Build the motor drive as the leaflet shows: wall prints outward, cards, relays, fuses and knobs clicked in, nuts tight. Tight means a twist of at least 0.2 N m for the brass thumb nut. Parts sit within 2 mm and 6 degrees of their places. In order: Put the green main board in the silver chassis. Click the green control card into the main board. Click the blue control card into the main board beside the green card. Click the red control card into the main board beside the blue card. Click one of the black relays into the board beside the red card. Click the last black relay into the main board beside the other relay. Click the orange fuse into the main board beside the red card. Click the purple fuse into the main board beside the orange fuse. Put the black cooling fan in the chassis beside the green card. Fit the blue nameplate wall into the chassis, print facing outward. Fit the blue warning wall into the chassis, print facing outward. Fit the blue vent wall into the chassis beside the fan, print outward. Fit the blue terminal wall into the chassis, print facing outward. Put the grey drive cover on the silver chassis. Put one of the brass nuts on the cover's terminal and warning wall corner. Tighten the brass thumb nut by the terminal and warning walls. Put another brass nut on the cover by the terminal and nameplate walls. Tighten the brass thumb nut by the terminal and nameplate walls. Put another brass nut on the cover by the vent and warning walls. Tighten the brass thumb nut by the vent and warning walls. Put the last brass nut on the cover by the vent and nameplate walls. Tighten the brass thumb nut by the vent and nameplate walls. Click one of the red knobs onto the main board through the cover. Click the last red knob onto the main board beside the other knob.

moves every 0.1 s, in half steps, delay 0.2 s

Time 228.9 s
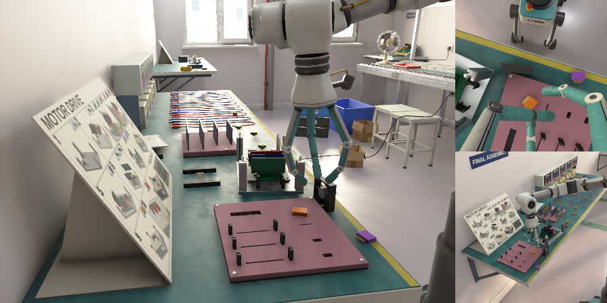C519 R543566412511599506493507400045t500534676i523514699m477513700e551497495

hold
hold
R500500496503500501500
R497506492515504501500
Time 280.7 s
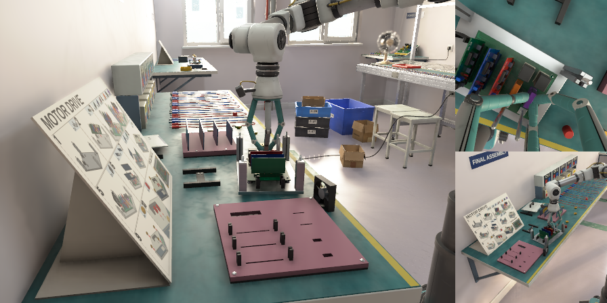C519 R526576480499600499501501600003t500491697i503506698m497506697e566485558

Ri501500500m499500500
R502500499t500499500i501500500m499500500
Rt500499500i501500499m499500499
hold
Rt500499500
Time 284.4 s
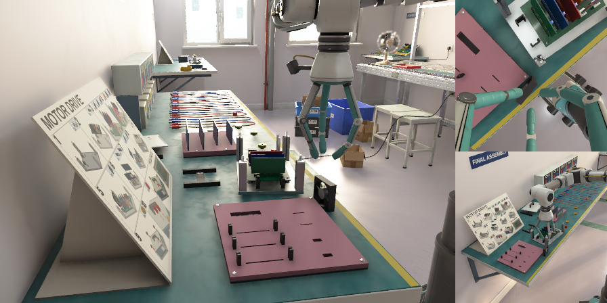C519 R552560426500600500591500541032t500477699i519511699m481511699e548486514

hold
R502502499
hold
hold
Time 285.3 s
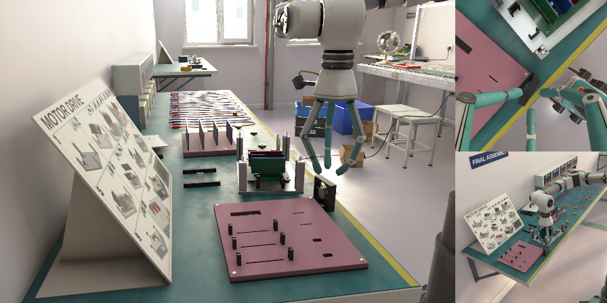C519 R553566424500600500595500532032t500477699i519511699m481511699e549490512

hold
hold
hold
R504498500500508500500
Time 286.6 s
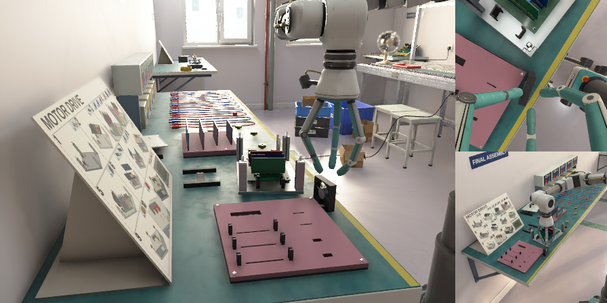C519 R554566424500600500599500516032t500477699i519511699m481511699e549491512

R499498498500482500500
hold
R502498499
hold
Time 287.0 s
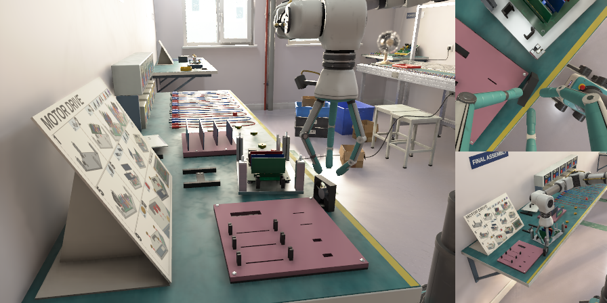C519 R553566424500600501596500529032t500477699i519511699m481511699e549490512

hold
R504498499500508500500
R504498499500514500500
R506498498500518500500
R506498498498518501500
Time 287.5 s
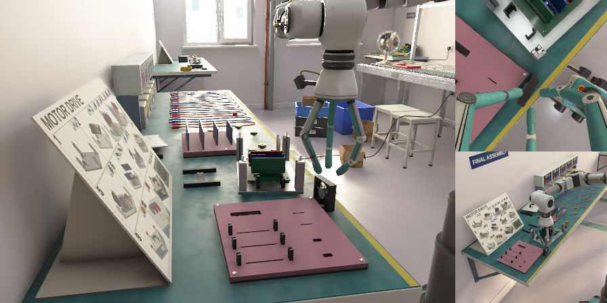C519 R553566424500600501596500529032t500477699i519511699m481511699e549490512

hold
R504498499500508500500
hold
hold
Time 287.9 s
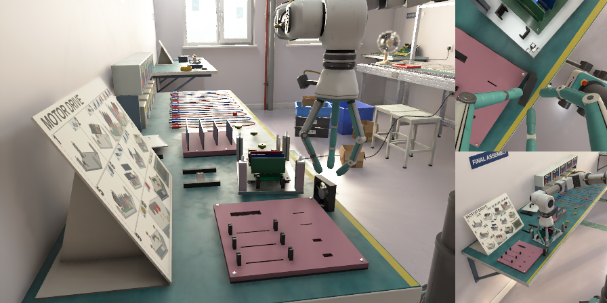C519 R554566424500600500598500520032t500477699i519511699m481511699e549490512

hold
R500516500500486500500
R498532501500476500500
R498542501500476500500
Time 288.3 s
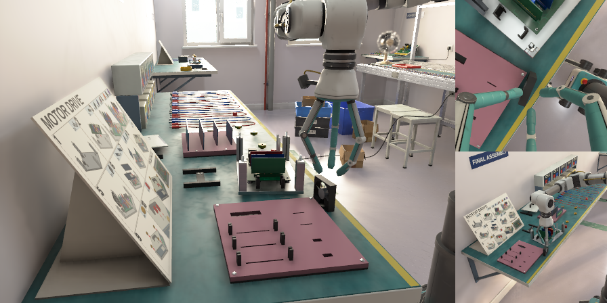C519 R554566424500600500598500518032t500477699i519511699m481511699e549490512

R499540498500484500500
R501526497
hold
hold
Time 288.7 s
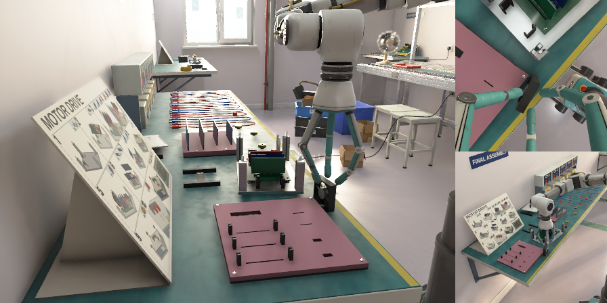C519 R553573424500600500595500530032t500477699i519511699m481511699e550493512

hold
hold
Rt500505500i497498500m504498500
R499498498
Ri497498500m504498500
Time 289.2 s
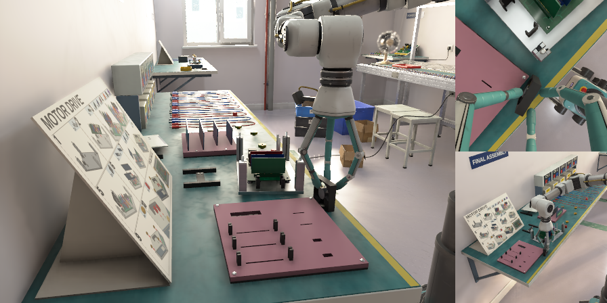C519 R553574424500600500595500531032t500478699i519511699m481511699e550494512

Rt500505500i497498500m504498500
Ri497498500m504497500
Rt500499500i497498500m504497500
Rt500499500i496497500m500499500
Ri496497500
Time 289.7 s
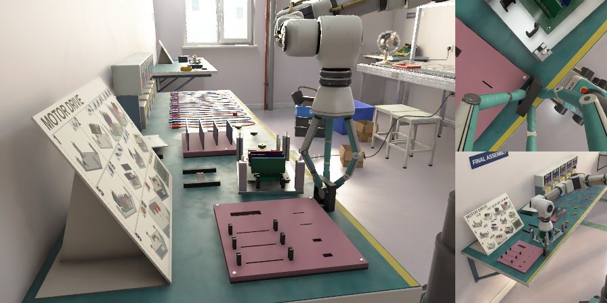C519 R553574424500600500595500531021t500484700i515509699m486509700e550494512

Ri496497500
Ri496497500
Rt500507498i494496497m508495497
R502496499t500518494i482489492m520488492
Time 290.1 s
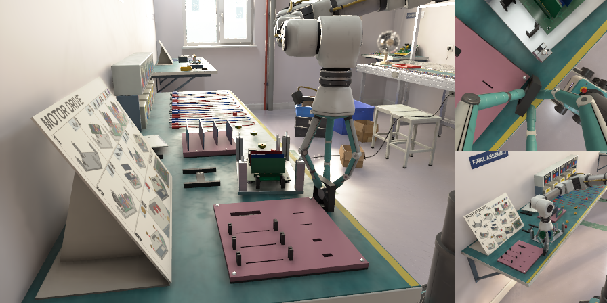C519 R553574424500600500595500531020t500482700i512507700m486508700e550494512

R502480499t500527489i471482484m531482485
R504460499500498500500t500528488i471481483m530481484
R510436492500484500500t500529488i474480485m525481485
R516420486500468500500t500527489i475479485
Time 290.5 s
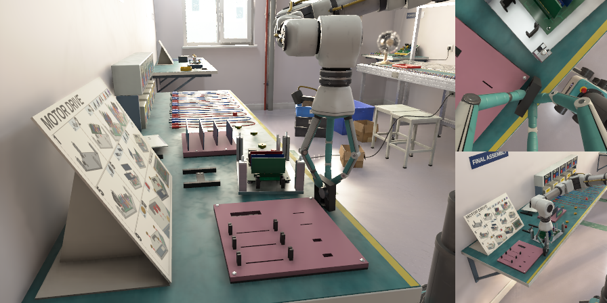C519 R553574424500600500595500531009t500484699i504506697m495506697e550493512

R526416478501448502500m525479485
R532418471501434502500
R538424469500422500500
R537430467502420499500
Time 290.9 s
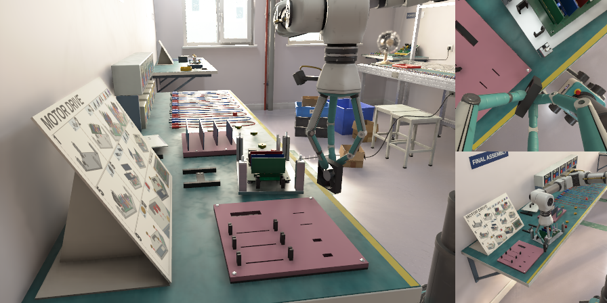C519 R555562422500600500589500546008t500485698i504507697m495507697e548487510

R533444473502430499500i476478485m524479485
R524456478500446500500
R515472488500468500500
hold
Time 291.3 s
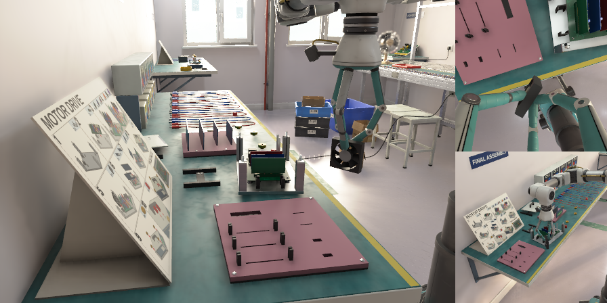C519 R560550417500600500560500580008t500485698i504507697m495507697e546481504

Ri477477485m523478485
R503498497
hold
hold
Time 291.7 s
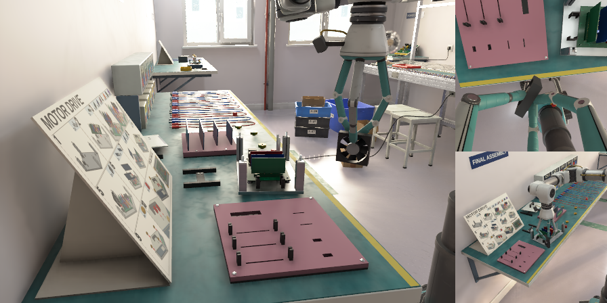C519 R562547416500600500548500588008t500485698i504506697m495506697e546479502

B504494500
Ri478477486m523477486 B511484500
B519472500
B526461501
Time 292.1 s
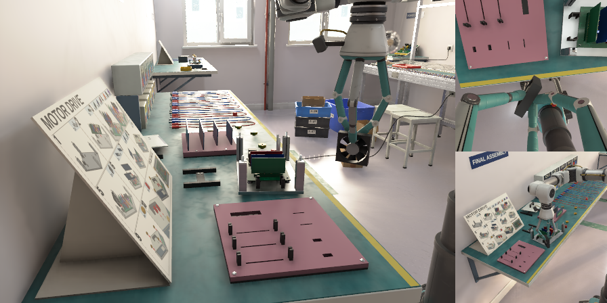C519 R561547416499600501548500588008t500484698i504506697m495506697e545479503

B531454501
B534450500
Ri479477486m522478486 B535450500
B535452501
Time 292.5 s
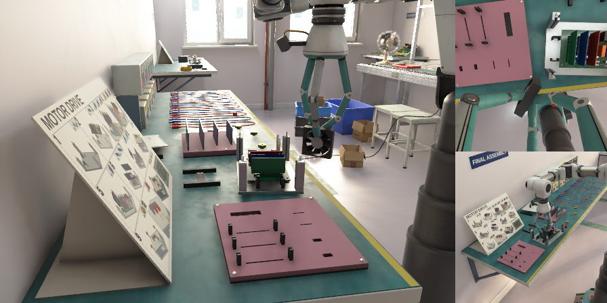C519 R545547429500600501548500588007t500484698i504505697m495505697e531479516

B531457501
B526464500
Rm521478486 B519473500
B512484500
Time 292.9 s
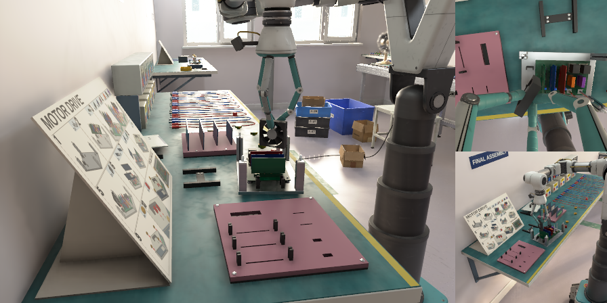C519 R524547446500600500548500588007t500484698i504505697m496505697e511479530

hold
Ri480477487m520477487
hold
hold
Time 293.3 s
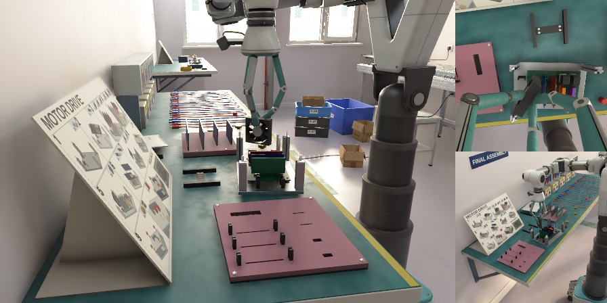C519 R519547449500600500548500588007t500483698i504505697m495505697e503479534

hold
hold
hold
Rt500529489i482477487m520477487
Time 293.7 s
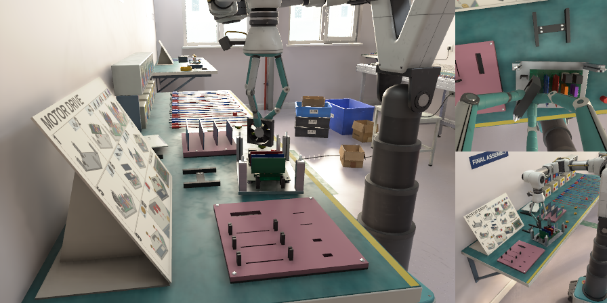C519 R520547448500600501548500588007t500483699i504505697m495505697e503479535

hold
hold
R508510493500486500500
R513524489500472500500
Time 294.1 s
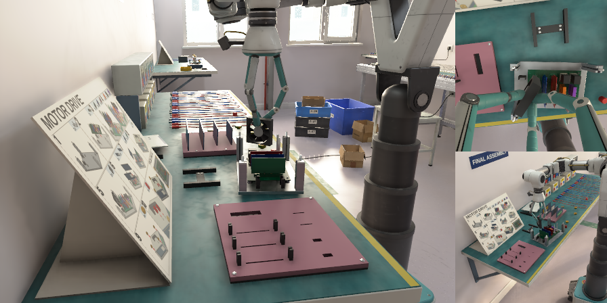C519 R519547449500600500548500588007t500483699i504505697m495505697e503479536

R522540484500456500500m519477487
R525550480500446500500
R527556480500442500500
R523556481500446500500i483476488m518477487
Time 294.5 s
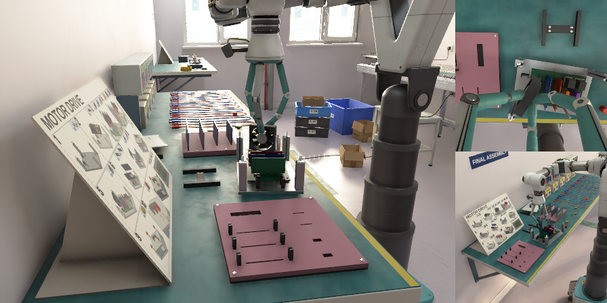C519 R521552447500600500531500595007t500483699i504505697m495505697e504480534

R519550487500462500500
R512542491500476500500
R505526496
hold
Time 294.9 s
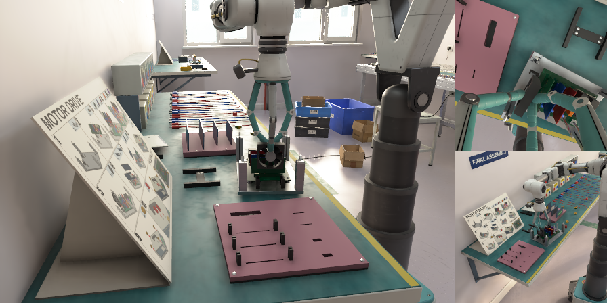C519 R525561444500600500503500600007t500483699i504505697m495504697e504485531

hold
R504498499
Ri484476488m517477488
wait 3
R503498501
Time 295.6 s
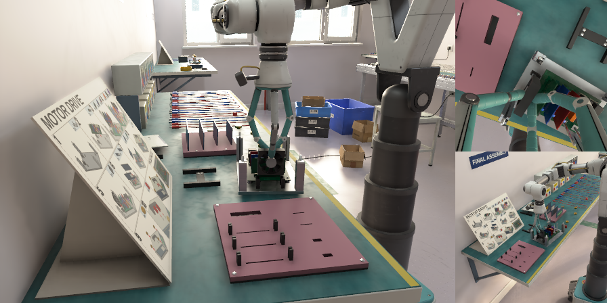C519 R525564444500600500500500600007t500483699i504504697m495504697e505486530

hold
Ri485476489m516476488
hold
hold
R504500499
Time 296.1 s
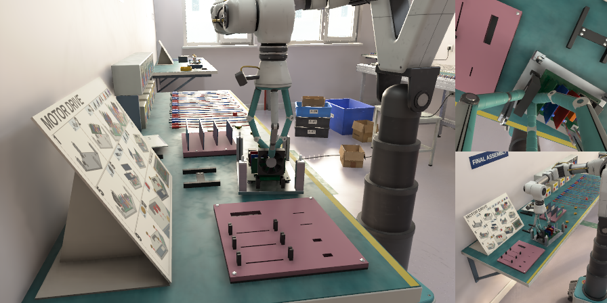C519 R525564445500600500500500600007t500482699i504504697m495504697e505486531

R502504499498498501500
R502510499497496503500
R503512501495496504500
R503512501i486476489m515476488
R502512499
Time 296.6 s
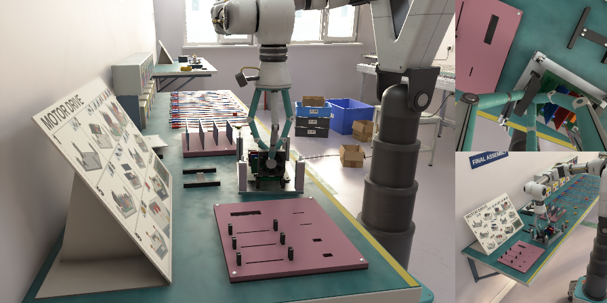C519 R525565444500600499499501600007t500482699i504504697m495504697e505487531

R502512499
R501512497
R502512499
R502512499
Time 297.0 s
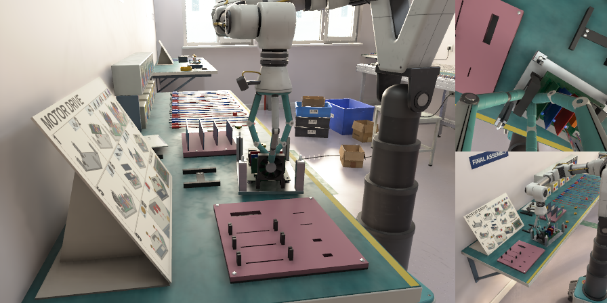C519 R525567445499600498498502600007t500482699i504504697m495504697e505488532

R502512499
R502512499
R502512499
R504510499
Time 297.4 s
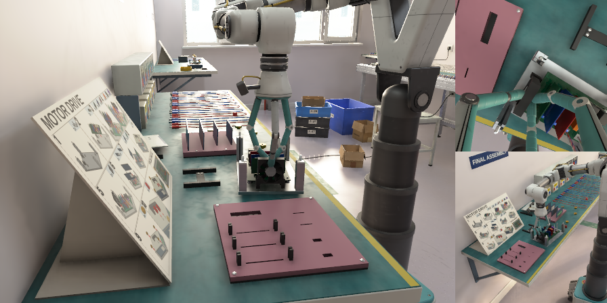C519 R525570445499600498498502600007t500482699i504504697m495504697e505489532

hold
hold
hold
Rt500528489i484484490m517484490
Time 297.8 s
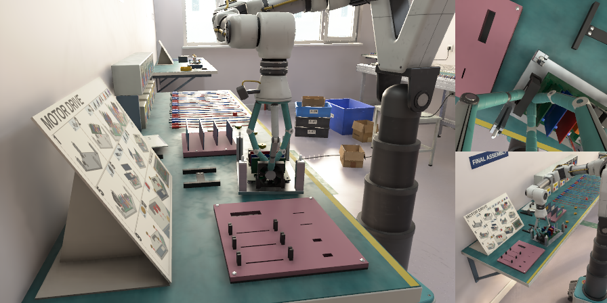C519 R525572445499600498498502600007t500482699i504504697m495504697e506490532

R502498499t500513496i494491496m506491496
Rt500499500i500499500m500499500
Rt500498500i501500500m499500500
R503496501t500498500i501500500m498500500
Rt500499500i502501500m498501500
Rt500499500i503501500m497501500
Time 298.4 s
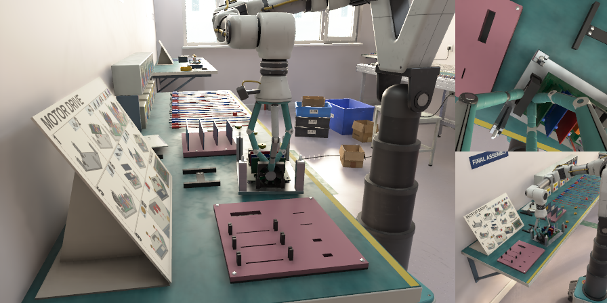C519 R525572445499600498498502600011t500479699i505505698m494505697e506490532

Rt500499500m498501500
Ri501500500
Ri505502501m495502501
Rt500501500i507503501m494503501
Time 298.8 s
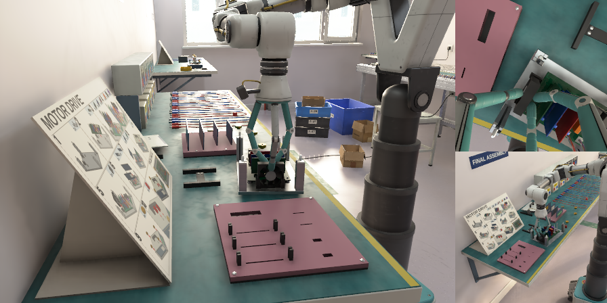C519 R525571445499600498498502600016t500478699i508506698m491506697e506490533

R502496499t500502500i507503502m494503502
R502484499t500501500i502500501m499500501
R502470499t500507498i492495497m508495497
R501462502500502500500t500501500i500499500m500499500
